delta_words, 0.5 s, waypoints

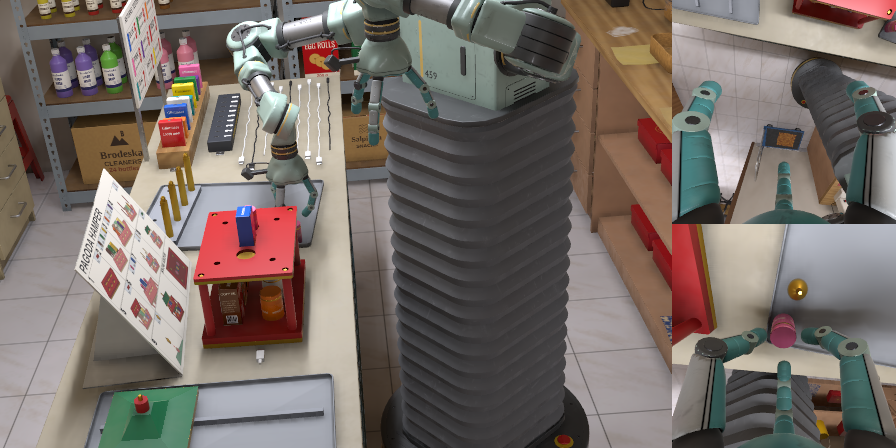R -188 1042 1943, 0 100 1, 36 0 93, 45, tips 0 -31 147, 27 15 147, -26 15 147. L 37 659 1553, 0 100 0, -65 0 76, 142, tips 0 82 147, 71 -41 147, -71 -41 147. Base. Camera 1124, -4 49 87, 100 8 0

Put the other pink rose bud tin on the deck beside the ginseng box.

R down 42 near 2 tipaway 0 open 1t500500500i500500500m500500500 L right 0 B500500500
